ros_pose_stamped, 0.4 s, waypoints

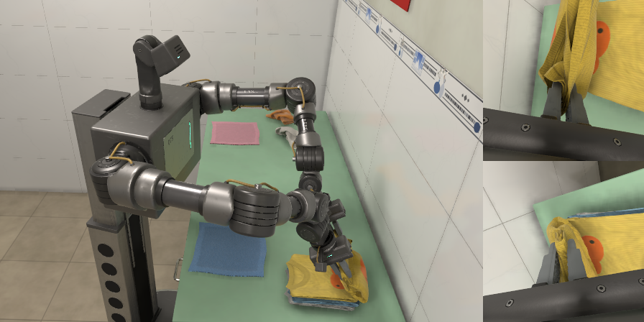R 674 -94 928, 53 10 -84, -82 -16 -54, 11. L 647 48 930, 57 -19 -80, -82 -16 -54, 8. Base. Camera 593 -1007 1838, -22 82 -53, 96 27 3
right_pose: {position: {x: 0.6736, y: -0.0939, z: 0.9276}, orientation: {x: -0.740, y: 0.610, z: -0.181, w: 0.218}}
right_gripper: {position: 0.0114}
left_pose: {position: {x: 0.6466, y: 0.0482, z: 0.9300}, orientation: {x: -0.706, y: 0.635, z: -0.288, w: 0.126}}
left_gripper: {position: 0.0078}
base: {forward: 0.0000, left: 0.0000, turn_left: 0.000}

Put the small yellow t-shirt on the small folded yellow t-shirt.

right_pose: {position: {x: 0.6295, y: -0.1024, z: 0.8931}, orientation: {x: -0.720, y: 0.593, z: -0.229, w: 0.277}}
right_gripper: {position: 0.0072}
left_pose: {position: {x: 0.6027, y: 0.0392, z: 0.8961}, orientation: {x: -0.679, y: 0.626, z: -0.334, w: 0.187}}
left_gripper: {position: 0.0046}
base: {forward: -0.0001, left: 0.0000, turn_left: 0.000}
